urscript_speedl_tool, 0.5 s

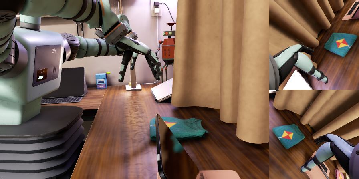R 7 97 612, 0 100 0, 99 0 13, 81, tips 12 -10 103, 18 89 104, 3 89 106. L 31 106 917, 1 100 0, -96 1 28, 81, tips 13 10 103, 18 -89 104, 3 -90 106. Base. Camera 1074, -1 21 98, 100 6 0

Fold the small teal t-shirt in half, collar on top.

halt
